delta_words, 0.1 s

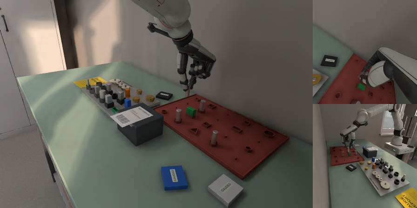R 136 275 691, 0 100 0, 79 0 61, 0, tips 21 51 176, 23 78 178, 9 64 90, -14 60 80, -31 59 72. Base. Camera 394, 2 46 89, 100 -3 0

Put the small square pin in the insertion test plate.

R left 50 up 1 away 22 tipleft 1t502514496i502487495m500500500r500500500l501500500 B500500500
